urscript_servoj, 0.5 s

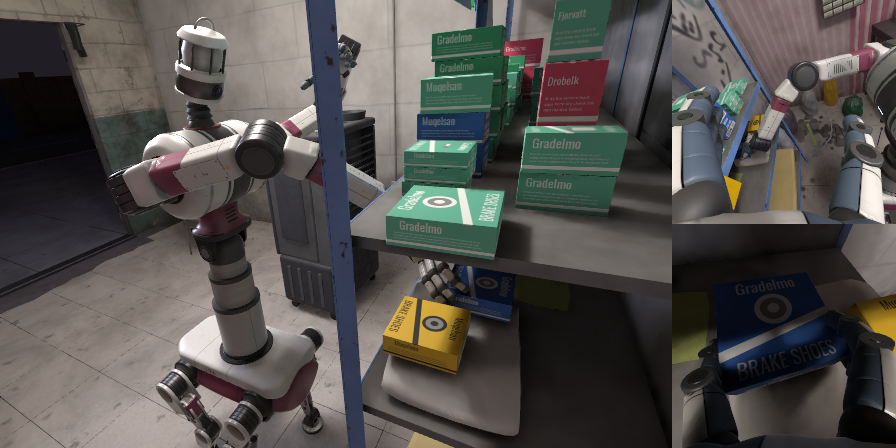R joints 111 -15 27 58 -100 -47 -170, 782 -46 97, 78 -28 -55, -25 -96 14, 125, tips 0 -73 145, 23 50 149, 0 70 145, -23 70 145. L joints 143 76 85 112 -19 -59 33, 362 184 530, 18 -95 -25, -90 -6 -42, 126, tips 0 76 145, 23 -74 147, 0 -74 147, -23 -74 147. Torso joints 261. Camera 873 -720 523, -46 80 -39, 88 47 -8
servoj([1.9366, -0.2600, 0.4634, 1.0153, -1.7387, -0.8199, -2.9699]) # right
rq_move(2) # right
set_thumb([0.000, -0.073, 0.145]) # right
set_index([0.023, 0.050, 0.149]) # right
set_middle([0.000, 0.070, 0.145]) # right
set_ring([-0.023, 0.070, 0.145]) # right
servoj([2.4930, 1.3288, 1.4898, 1.9587, -0.3390, -1.0243, 0.5771]) # left
rq_move(0) # left
set_thumb([0.000, 0.076, 0.145]) # left
set_index([0.023, -0.074, 0.147]) # left
set_middle([0.000, -0.074, 0.147]) # left
set_ring([-0.023, -0.074, 0.147]) # left
set_torso([0.261])

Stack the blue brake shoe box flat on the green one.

servoj([1.9816, -0.2519, 0.4758, 1.1450, -1.8023, -0.8444, -2.8581]) # right
rq_move(32) # right
set_thumb([0.000, -0.053, 0.151]) # right
set_middle([0.000, 0.052, 0.149]) # right
set_ring([-0.023, 0.048, 0.149]) # right
servoj([2.4893, 1.3336, 1.4874, 1.9645, -0.3398, -1.0220, 0.5734]) # left
set_torso([0.263])
